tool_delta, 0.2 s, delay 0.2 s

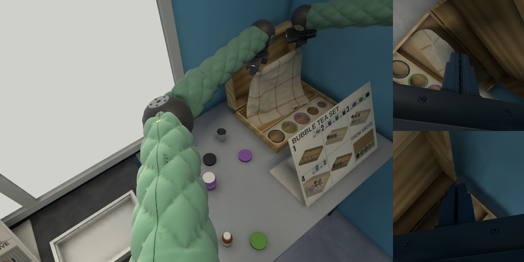R 384 699 1009, 21 85 48, 97 -22 -2, 2. L 159 699 846, -5 97 24, 34 -21 91, 2. Base. Camera 955, -8 78 62, 99 10 0

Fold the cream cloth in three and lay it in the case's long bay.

R468490553499501500500 L492483561489509502498 B500500500
